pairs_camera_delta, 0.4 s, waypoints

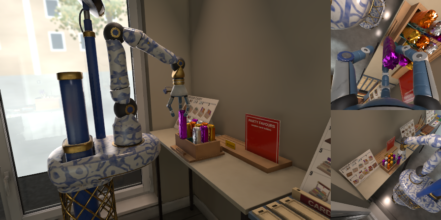R 77 17 1029, 6 98 16, 93 -12 36, 53, tips 0 -39 147, 30 16 148, -27 14 148. Base. Camera 449, -5 -98 -18

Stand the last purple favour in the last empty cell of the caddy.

position x=-4 y=-4 z=+13 rotation rx=+0.4 ry=-0.1 rz=+0.2 grip=-15 thumb thumb_x=+0 thumb_y=+0 thumb_z=+0 index index_x=-6 index_y=-2 index_z=-1 middle middle_x=+6 middle_y=-1 middle_z=-1 | base forward=+0 left=+0 turn_left=+0.0
